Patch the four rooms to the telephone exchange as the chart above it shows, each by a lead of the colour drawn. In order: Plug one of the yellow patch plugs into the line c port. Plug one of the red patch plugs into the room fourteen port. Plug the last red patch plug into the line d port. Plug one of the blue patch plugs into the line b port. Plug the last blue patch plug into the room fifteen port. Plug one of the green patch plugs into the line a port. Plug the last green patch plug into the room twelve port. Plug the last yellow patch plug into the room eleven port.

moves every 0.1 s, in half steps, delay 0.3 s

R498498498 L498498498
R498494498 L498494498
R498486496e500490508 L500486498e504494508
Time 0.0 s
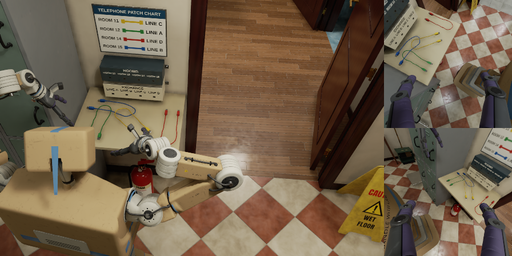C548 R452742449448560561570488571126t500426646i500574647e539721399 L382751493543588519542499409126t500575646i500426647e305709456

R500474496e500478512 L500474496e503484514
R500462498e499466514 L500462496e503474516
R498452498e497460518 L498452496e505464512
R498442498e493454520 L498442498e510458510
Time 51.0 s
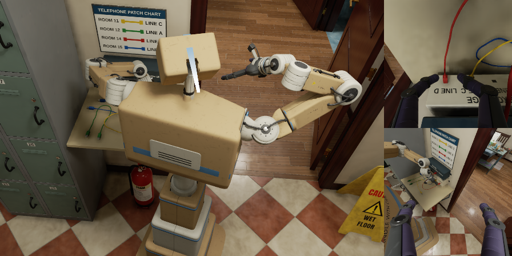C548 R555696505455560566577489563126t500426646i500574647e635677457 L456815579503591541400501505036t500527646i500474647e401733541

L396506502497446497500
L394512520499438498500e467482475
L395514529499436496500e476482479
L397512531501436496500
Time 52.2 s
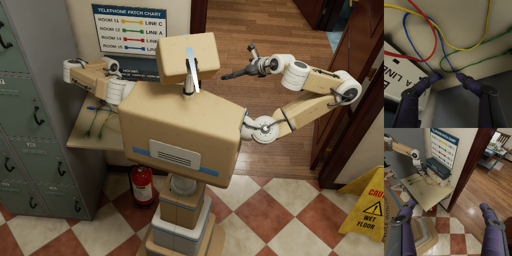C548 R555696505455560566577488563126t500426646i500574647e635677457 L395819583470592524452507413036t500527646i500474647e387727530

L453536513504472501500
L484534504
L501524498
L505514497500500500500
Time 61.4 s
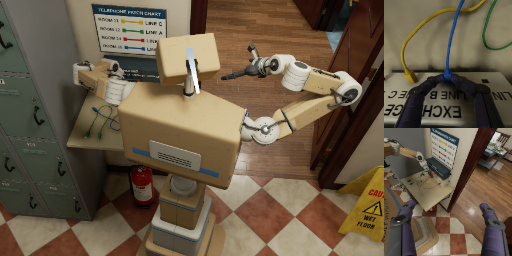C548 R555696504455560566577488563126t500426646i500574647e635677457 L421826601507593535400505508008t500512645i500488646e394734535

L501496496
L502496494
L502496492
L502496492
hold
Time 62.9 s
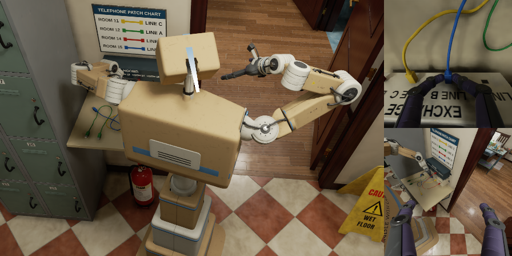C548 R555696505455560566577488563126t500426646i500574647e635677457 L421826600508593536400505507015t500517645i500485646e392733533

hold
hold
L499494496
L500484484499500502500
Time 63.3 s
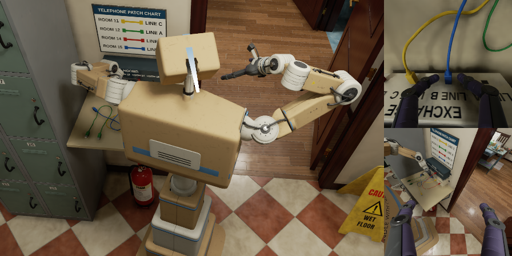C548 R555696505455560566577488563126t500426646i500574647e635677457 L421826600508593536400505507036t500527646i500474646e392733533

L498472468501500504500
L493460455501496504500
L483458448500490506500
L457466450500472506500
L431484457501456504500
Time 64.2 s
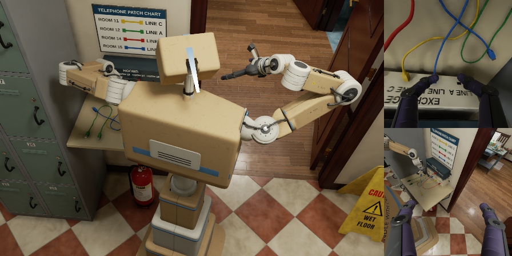C548 R555696505455560566577488563126t500426646i500574647e635677457 L407818587492593537402500479036t500527646i500474646e382726524

L413526484501442502500
L431536486501454502500
L461538490501474502500
L487532495
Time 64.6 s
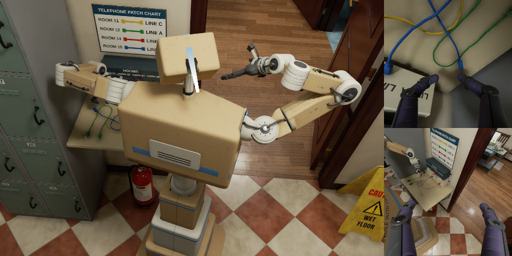C548 R555696505455560566577488563126t500426646i500574647e635677457 L386822584476592531421500438036t500527646i500474646e381726522

L501522496
L502510499
hold
L501500496500500500500
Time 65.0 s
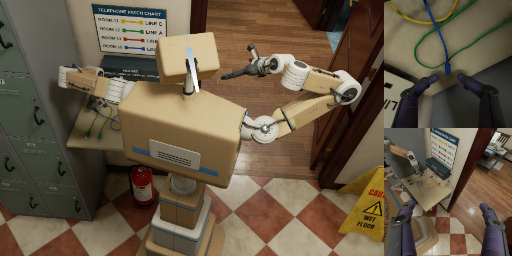C548 R555696505455560566577488563126t500426646i500574647e635677457 L381829583472592528429500429036t500527646i500474646e383730523

L501498496
hold
hold
L489502510t500496500i500504500
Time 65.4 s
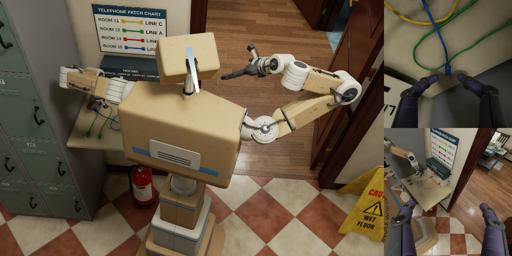C548 R555696505455560566577488563126t500426646i500574647e635677457 L381830582472592528429500429036t500527646i500474646e383730524

L476510521
L473522524i500504500
L481532518t500496500i500504500e524522521
L492536506i500504500
L503528497t500498500i500504499
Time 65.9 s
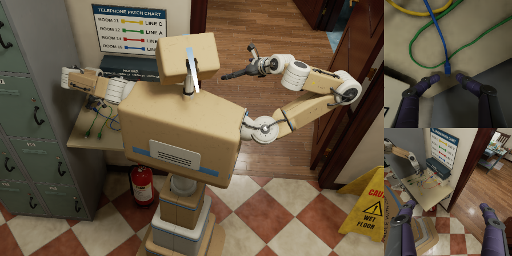C548 R555696505455560566577488563126t500426646i500574647e635677457 L378833586472592528429500429029t500523645i500477646e385733525

L510518486t500490496i500516494
L512504485t500497499i500506498
L511500488t500491497i500514495
Lt500490497i500515495
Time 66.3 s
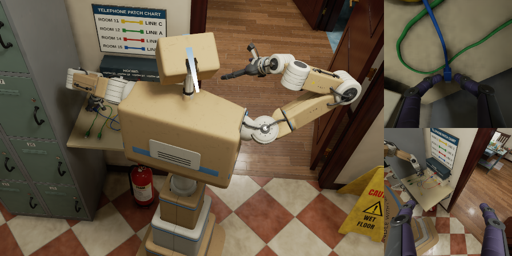C548 R555696505455560566577488563126t500426646i500574647e635677457 L377839586472592528429500429017t500518645i500484645e388736527

Li500513495
Lt500492498i500510497
Lt500491497i500511496
Lt500483493i500523489
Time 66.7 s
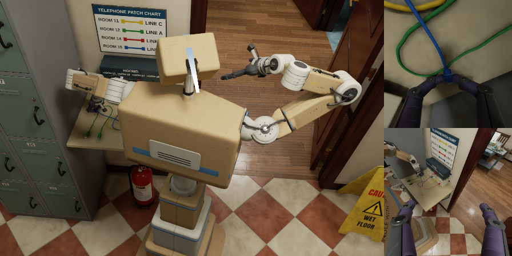C548 R555696505455560566577488563126t500426646i500574647e635677457 L378839585472592528429500429010t500515644i500488644e388736527

Lt500477489i500531482
Lt500477488i500531481
Lt500476488i500532481
L504502499
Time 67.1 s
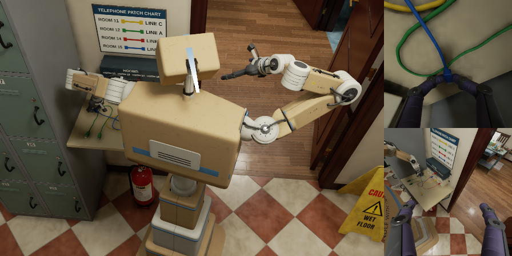C548 R555696505455560566577488563126t500426646i500574647e635677457 L378839585471592528429499429009t500514644i500489644e388736527

hold
hold
hold
hold
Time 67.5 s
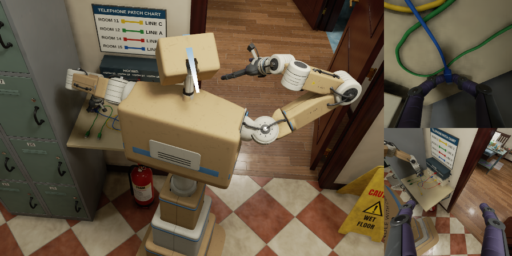C548 R555696504455560566577488563126t500426646i500574647e635677457 L378839585471592528429499429008t500514644i500489644e388736527

L502498499
L502482499
L502460499
L501434496t500479490i500529484
L505420495t500483493i500524488
L514416495500504500500t500480491i500528485
L526416496500508500500t500478489i500531482
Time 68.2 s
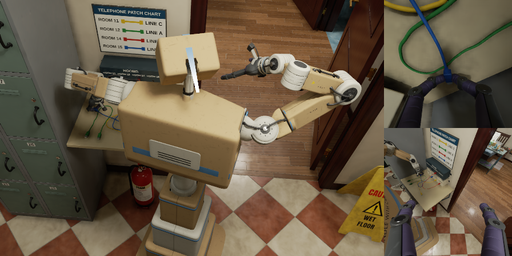C548 R555696505455560566577489563126t500426646i500574647e635677457 L378835586472592528429500429008t500514644i500489644e385732525

L549422494500514500500t500476487i500533480
L570432492500522500500
L589444490500528500500
L601450491498532499500
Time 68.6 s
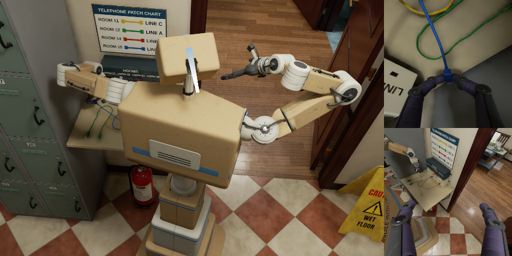C548 R555696505455560566577488563126t500426646i500574647e635677457 L382818585473592530426500432008t500514645i500488644e380724522

L610454489498532499500
L610454489500532500500
L610456489500534500500e531502539
L608456491499534502500e539492549
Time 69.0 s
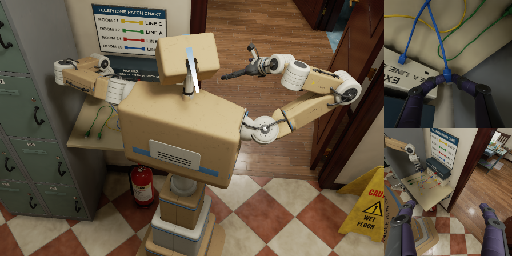C548 R555696505455560566577488563126t500426646i500574647e635677457 L400808584479592534415500448008t500514645i500488644e381723524

L610456489498534501500e544486555
L606456488498532499500e550478554
L608456489498532499500e553466557
L606458490500532500500e562458555
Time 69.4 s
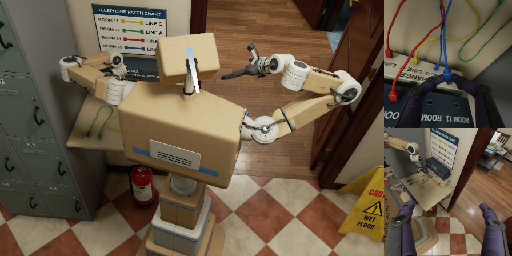C548 R555696505455560566577488563126t500426646i500574647e635677457 L422799582487591538405500469008t500514645i500488644e388722532

L605460494500532500500e565454552
L599470499500530500500t500482491i500526486e568454547
L581494515498524499500t500488495i500518492e559468536
L556518531498516499500t500491496i500513494e549484527
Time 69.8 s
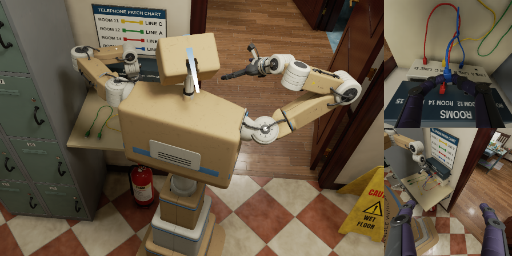C548 R555696505455560566577488563126t500426646i500574647e635677457 L444791581497592540400500492008t500514645i500489644e400714543

L530532537500510500500t500489495i500516493e532500519
L510532532t500486494i500519491
L501522519t500483492i500523488
L498512508t500481491i500526486
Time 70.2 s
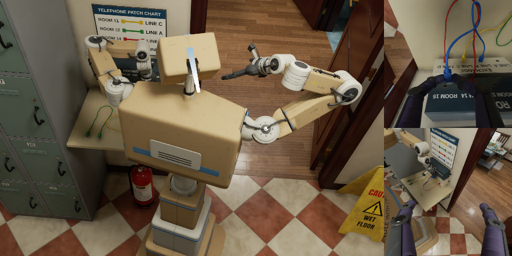C548 R556696505455560566577489563126t500426646i500574647e635677457 L460792585502592539400499507010t500514645i500488645e410709549

L499502502t500482491i500525487
L500500500t500488495i500517493
Lt500490496i500514494
hold
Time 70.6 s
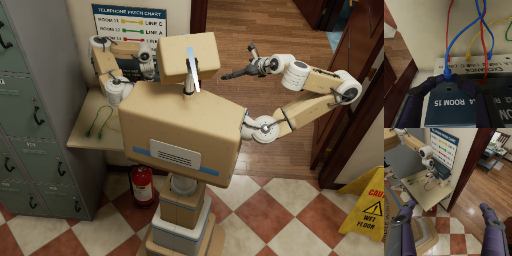C548 R555696505455560566577488563126t500426646i500574647e635676457 L460796589503592540400499508009t500514645i500488645e411711550

hold
hold
hold
L499498498
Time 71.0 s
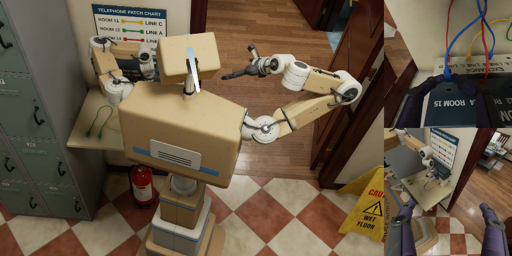C548 R555696505455560566577489563126t500426646i500574647e635677457 L460796589503592540400499508010t500514645i500488645e411712550

hold
hold
L499498498
hold
L499496498
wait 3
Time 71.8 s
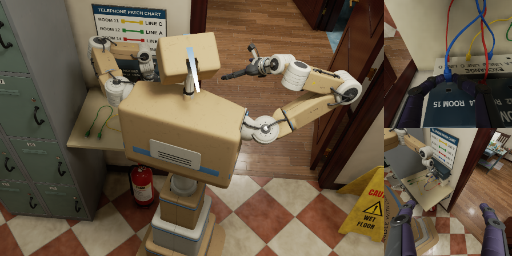C548 R555696505455560566577488563126t500426646i500574647e635677457 L460797589503592540400500508010t500514645i500488645e410712549

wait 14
L503496513499510498500
L505494528499518498500
L503494530498514499500
L501496521
L502496515i500514494
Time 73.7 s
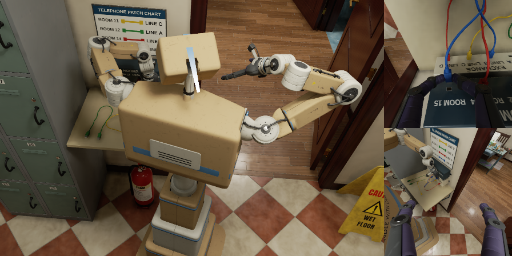C548 R555696505455560566577488563126t500426646i500574647e635677457 L461796592506592539401501514010t500514645i500488645e409712549

L501496511
L502496509
L501498511
L500498515
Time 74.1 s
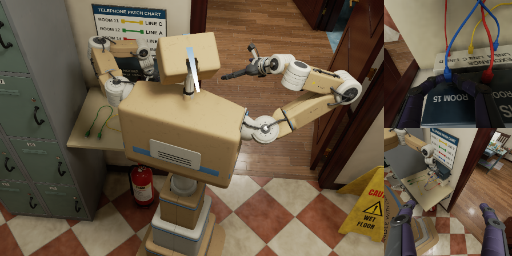C548 R555696505455560566577489563126t500426646i500574647e635677457 L461796596507592538401500516010t500514645i500488645e410712549

L502496517t500487494i500518492
L502496517t500484493i500521490
L503496519t500482491i500525487
L503498519502500499500t500480490i500528484
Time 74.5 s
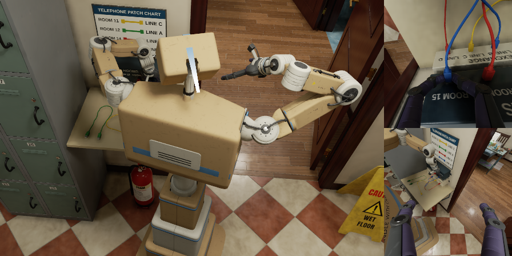C548 R555696504455560566577488563126t500426646i500574647e635677457 L461796599506592538401500516009t500514645i500488645e412712550

L503498513t500478488i500532481
Lt500477488i500533480
hold
hold
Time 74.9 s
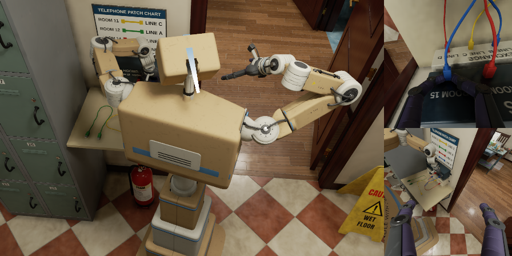C548 R555696504455560566577488563126t500426646i500574647e635677457 L461796600507592538401500516008t500513644i500488645e413712550

L503496503
L501496496
L502496494
hold
hold
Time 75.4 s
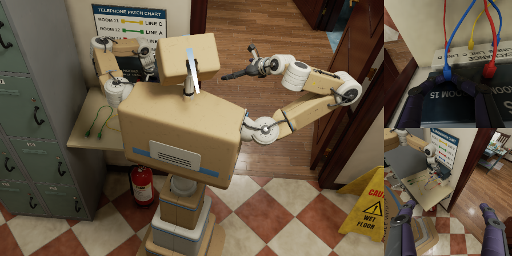C548 R555696504455560566577489563126t500426646i500574647e635677457 L461796600507592538401500516008t500513644i500488645e412712550

Lt500483492i500526486
Lt500494497i500510496
Lt500501500i500499500
Lt500503500i500497500
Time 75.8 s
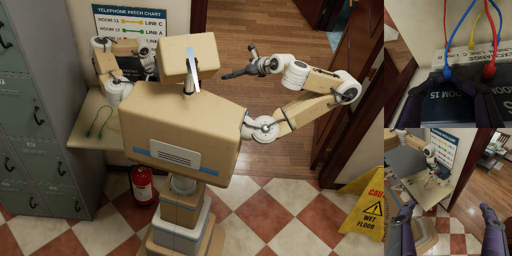C548 R555696505455560566577488563126t500426646i500574647e635677457 L461796600507592538401500516008t500513644i500488645e412712550

Lt500504500i500495500
Lt500510501i500488501
Lt500511501
Lt500506501i500492501
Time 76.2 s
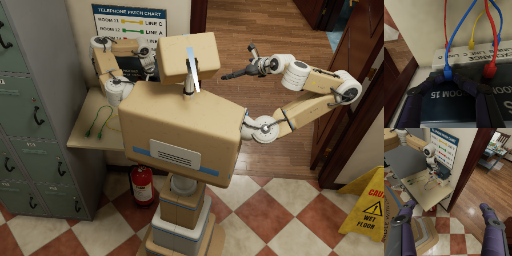C548 R555696505455560566577488563126t500426646i500574647e635677457 L461796600507592539401501516015t500517645i500485645e412712550

Lt500504501
hold
hold
L499498496500496500500
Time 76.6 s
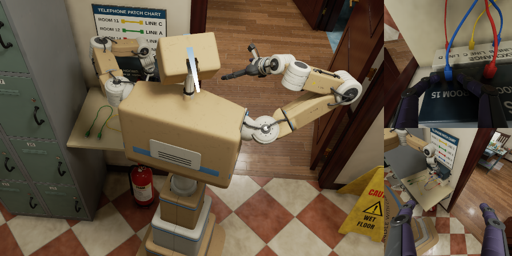C548 R555696505455560566577488563126t500426646i500574647e635677457 L461796600507592538401501516035t500526646i500475646e412712550

L498500491500494500500t500502501
L498500485502492501500t500501500
L496498484502492501500t500499500
L498498485502492501500
L499498487500492500500
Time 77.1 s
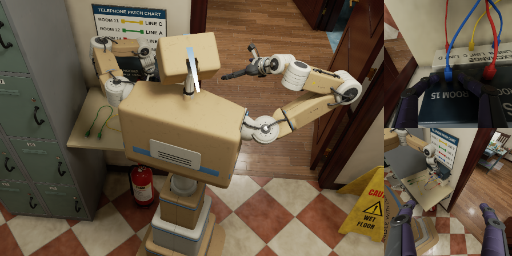C548 R555696505455560566577489563126t500426646i500574647e635677457 L461796598505592539401500512036t500528646i500475646e412712550

hold
hold
hold
Lt500494500i500504501
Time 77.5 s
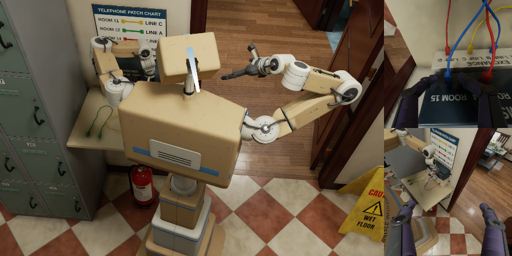C548 R555696505455560566577488563126t500426646i500574647e635676457 L461796597503592540400500508035t500527646i500475646e412712550

hold
Lt500494500i500504500
Lt500494500i500506500
Lt500494500i500506500
Lt500494500i500505500
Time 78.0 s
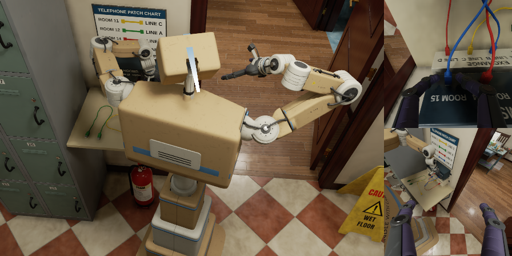C548 R555696505455560566577489563126t500426646i500574647e635677457 L461797597503592540400500508027t500522646i500478647e412712550

Lt500494500i500506500
Lt500499500i500506500
Li500506500
Lt500492497i500509496
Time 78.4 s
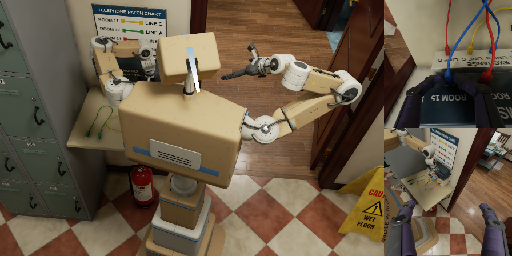C548 R555696505455560566577488563126t500426646i500574647e635677457 L461797597503592540400500508015t500515647i500484647e412712550

Lt500481491i500522488
Lt500472485i500533479
L500498500t500472484i500536477
L500496506i500536477
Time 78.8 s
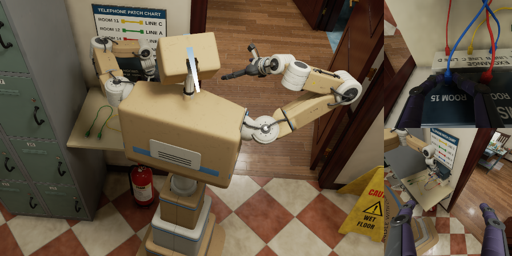C548 R555696505455560566577488563126t500426646i500574647e635677457 L461796597503592540400500508010t500514647i500487647e412712550

L501496513
L502496517i500537477
L503496519
L503496521
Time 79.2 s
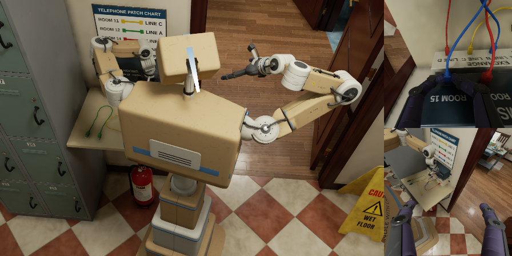C548 R555696504455560566577488563126t500426646i500574647e635677457 L460797597503592539400500508008t500512645i500487646e412713550

hold
L500496515
hold
hold
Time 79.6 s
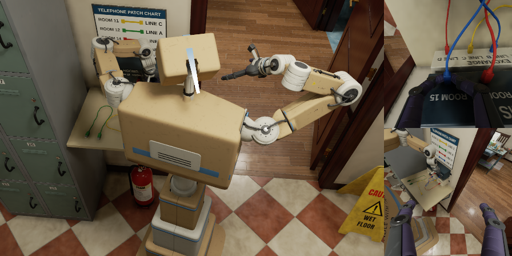C548 R555696504455560566577489563126t500426646i500574647e635677457 L461797598503592538400500508008t500512645i500487646e414713551

hold
L501496504
L501496498
L500496494
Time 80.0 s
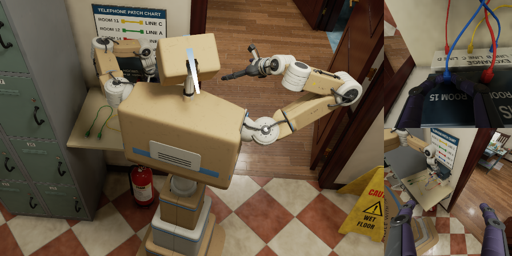C548 R555696504455560566577488563126t500426646i500574647e635677457 L461797598503592538400500508008t500512645i500487646e414713551

L500496492
hold
hold
Lt500479490i500529484
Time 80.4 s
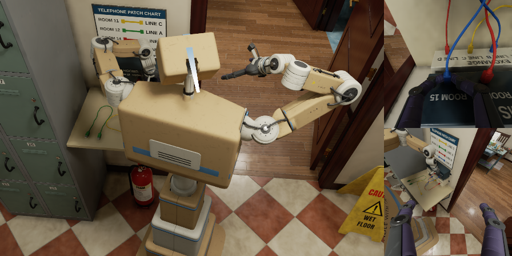C548 R555696505455560566577489563126t500426646i500574647e635677457 L461797598503592539400500508008t500512645i500487646e413713551

Lt500493497i500511496
Lt500501500i500499500
Lt500503500i500497500
L500498494t500504500i500496500
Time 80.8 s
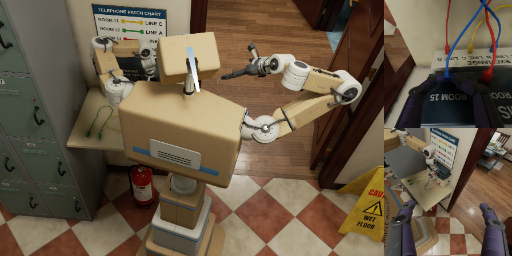C548 R555696505455560566577488563126t500426646i500574647e635676457 L461796598503592540400500508010t500513646i500486647e412713550

Lt500513500i500488500
hold
Lt500508500i500493500
Lt500502500
hold
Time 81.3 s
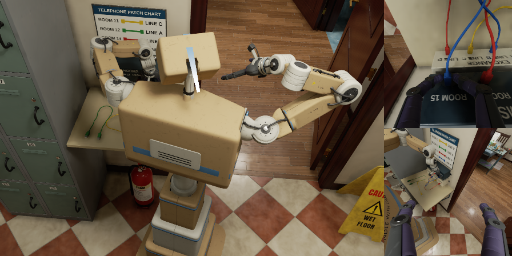C548 R555696504455560566577488563126t500426646i500574647e635676457 L461797597503592540400500508027t500522646i500479647e412713550

L499494496
L498482483
L495470466e490480497
L487462447499510502500
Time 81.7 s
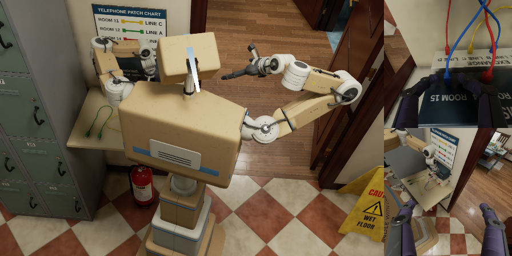C548 R555696505455560566577489563126t500426646i500574647e635677457 L461796597503592539400500508036t500527646i500474647e412713550

L478462434499524502500
L463478437498544501500
L448500445496562501500
L439518455496572501500
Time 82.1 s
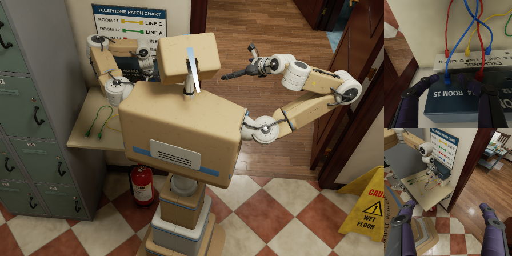C548 R556696505455560566577489563126t500426646i500574647e635677457 L459790588506592540401500515036t500527646i500474647e406709547

L438526461498576499500
L438528461498580499500
L440526462498580501500
L441526464498578501500
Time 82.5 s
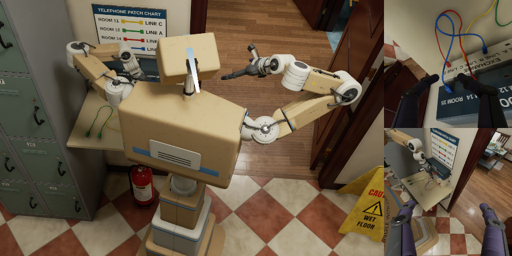C548 R555696505455560566577489563126t500426646i500574647e635677457 L448793578522593531419500559036t500527646i500474647e387712532

L442526462499578504500
L442526462499578502500
L444526463499578502500
L442528462499580504500
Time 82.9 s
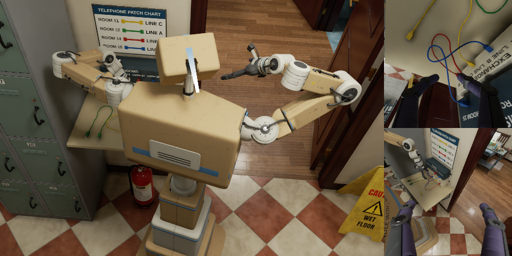C548 R555696505455560566577489563126t500426646i500574647e635677457 L434799570534593511469500595036t500527646i500474647e379714522

L444526463501578504500e508496519
L446526463501578504500
L446524463503578503500
L442528460501580504500
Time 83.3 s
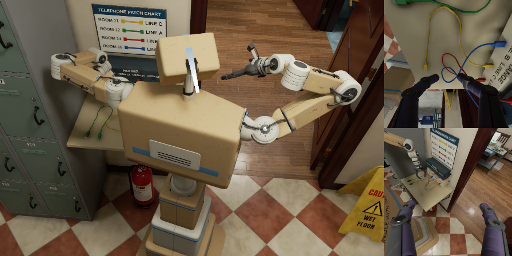C548 R555696505455560566577488563126t500426646i500574647e635677457 L423805563534594494517500599036t500527646i500474647e379714522

L444526461503580503500
L446526461503580503500
L446526461503578503500
L446526461503578503500
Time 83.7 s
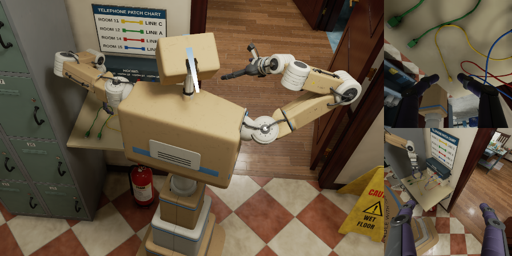C548 R555696505455560566577488563126t500426646i500574647e635677457 L411811555525595479566500575036t500527646i500474647e382715526

L447528459503578503500
L447534459503576503500
L451542465502570501500
L467546475502548501500
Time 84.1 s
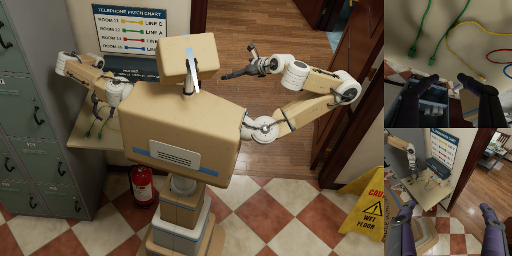C548 R555696505455560566577488563126t500426646i500574647e635677457 L400817547509595471596499529036t500527646i500474647e383716527

L487544488502522501500
L499530496502506501500
L501516498
L503506497
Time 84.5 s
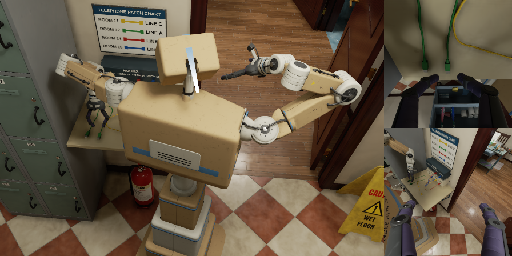C548 R555696505455560566577488563126t500426646i500574647e635677457 L392827542499596471600500494036t500527646i500474647e384719528

L501502496
hold
hold
hold
